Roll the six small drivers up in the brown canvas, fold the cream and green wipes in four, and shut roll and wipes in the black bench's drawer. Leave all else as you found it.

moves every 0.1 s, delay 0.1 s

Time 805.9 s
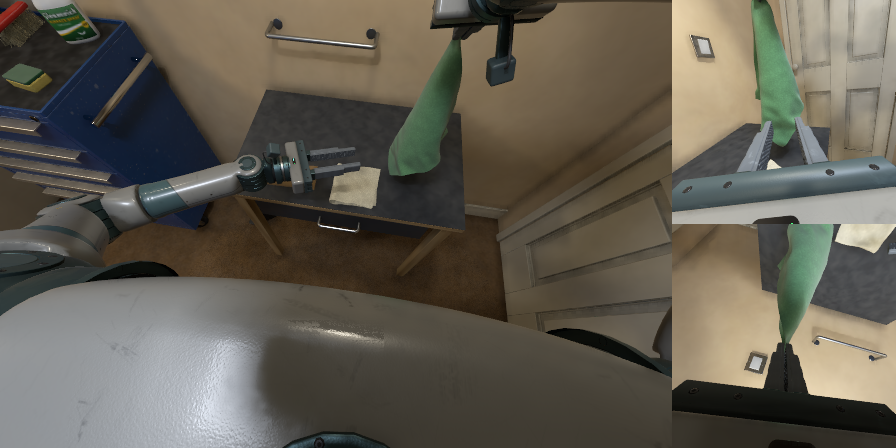C565 R554568373520564574402514515002e624527314 L513633357597507523523500403039e374615301

hold
hold
hold
hold
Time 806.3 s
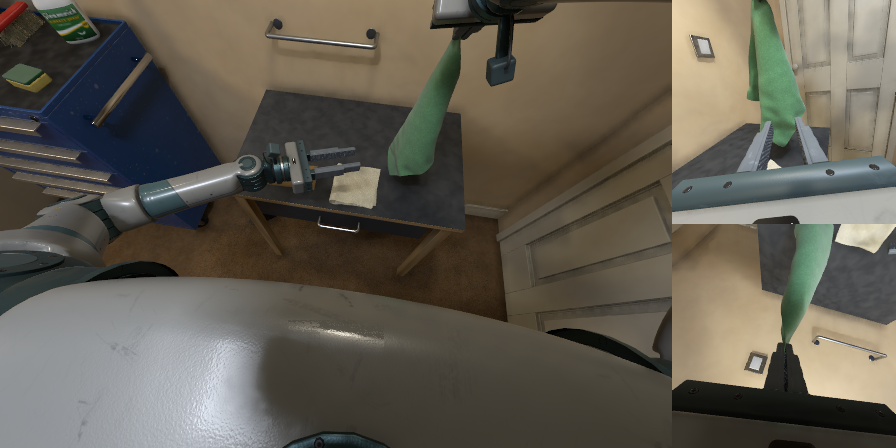C565 R554568373520564574402514515002e624527314 L513633357597507523523500403039e374615301

hold
hold
hold
hold
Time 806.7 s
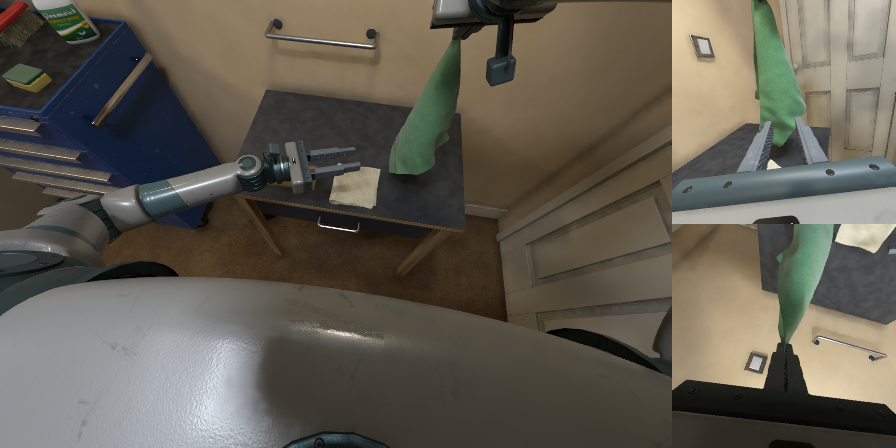C565 R554568373520564574402514515002e624527314 L513633357597507523523500403039e374615301

hold
hold
hold
hold
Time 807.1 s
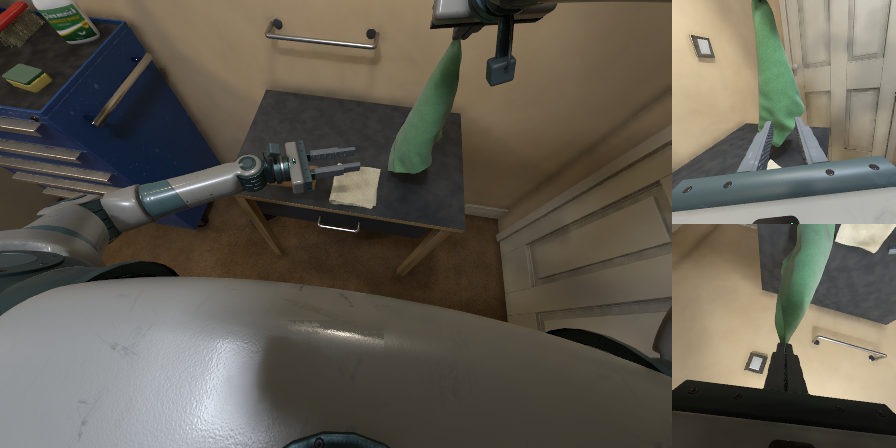C565 R554568373520564574402514515002e624527314 L513633357597507523523500403039e374615301

hold
hold
hold
hold
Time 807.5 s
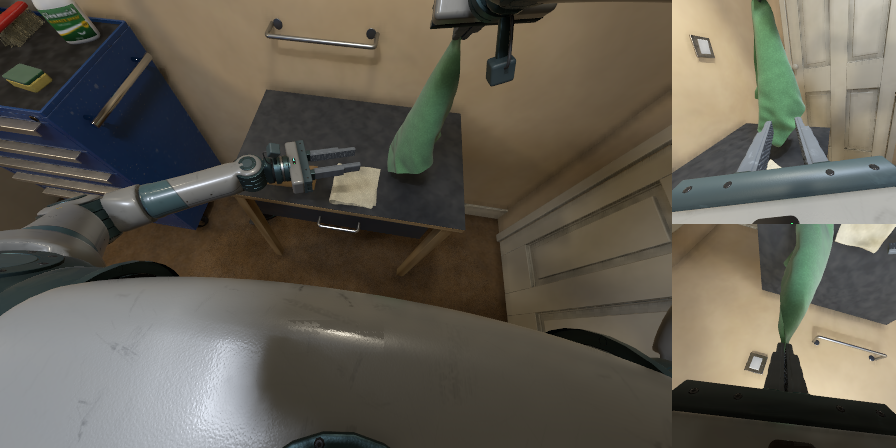C565 R554568373520564574402514515002e624527314 L513633357597507523523500403039e374615301

hold
hold
hold
hold
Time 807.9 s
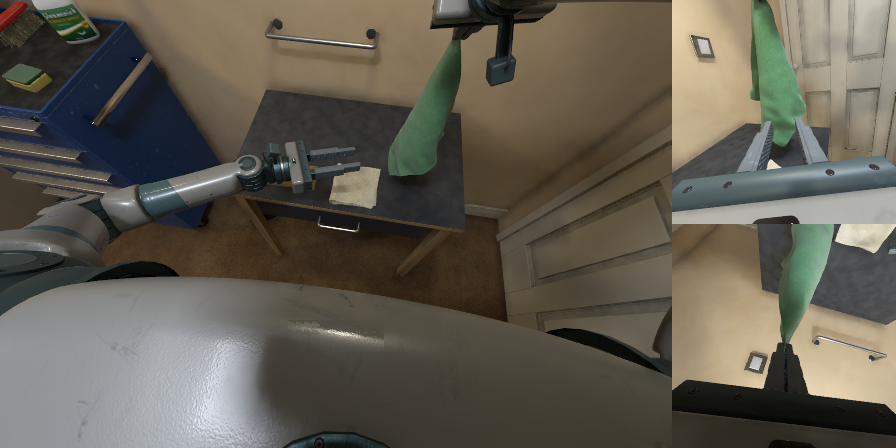C565 R554568373520564574402514515002e624527314 L513633357597507523523500403039e374615301

hold
hold
hold
hold
